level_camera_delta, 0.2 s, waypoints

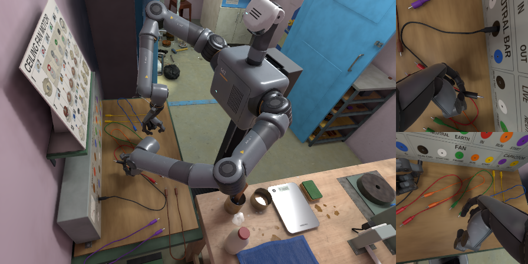R -76 832 711, 46 84 -30, -82 53 22, 18, tips 17 22 107, 26 70 109, 6 44 75, -13 40 67. L -197 873 547, -68 53 51, -29 -83 48, 0, tips 15 -34 108, 24 -48 109, 6 -45 63, -14 -43 56. Base. Camera 951, 12 74 66, 99 -16 0

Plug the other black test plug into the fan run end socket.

R500500500500500500501t500500500i500500500m500500500r500500500 L480514499517492498501t503489495i499509493m500500500r500500500 B500500500
